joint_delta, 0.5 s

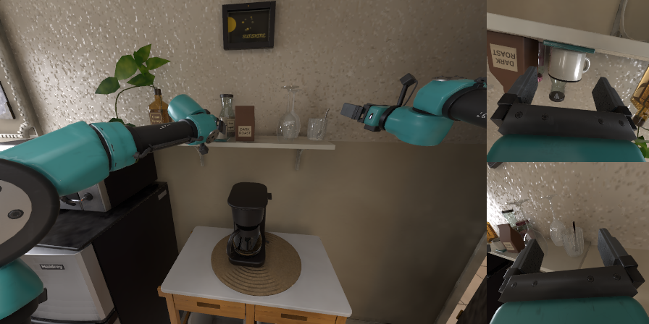R joints -3 12 62 65 26 101, 687 -316 1547, 89 40 22, 41 -91 0, 94. L joints -22 16 80 -54 28 -142, 716 212 1472, 93 -9 -34, 10 100 1, 94. Camera 63 10 1546, 95 10 -31, 11 -99 0

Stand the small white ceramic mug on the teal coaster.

R500500500500499500500 L485412619442496570500
